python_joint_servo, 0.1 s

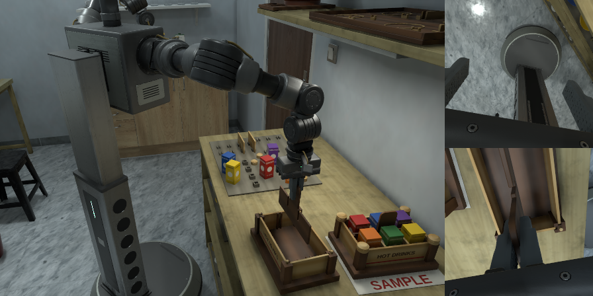R joints 70 120 -98 94 -64 8 11, 79 -740 220, 0 1 -100, -81 58 1, 5. L joints 136 29 -111 144 -59 25 -155, 337 189 415, 0 0 -100, 0 -100 0, 110. Torso joints 864. Base. Camera -637 -1092 770, 67 58 -46, 65 -76 -2
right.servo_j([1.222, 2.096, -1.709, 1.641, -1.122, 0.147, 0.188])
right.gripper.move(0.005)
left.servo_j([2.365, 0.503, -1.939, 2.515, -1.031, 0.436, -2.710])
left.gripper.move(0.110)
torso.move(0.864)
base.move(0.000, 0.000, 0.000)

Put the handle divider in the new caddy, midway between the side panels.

right.servo_j([1.234, 2.093, -1.774, 1.599, -1.075, 0.153, 0.150])
right.gripper.move(0.000)
left.servo_j([2.365, 0.502, -1.939, 2.513, -1.031, 0.436, -2.712])
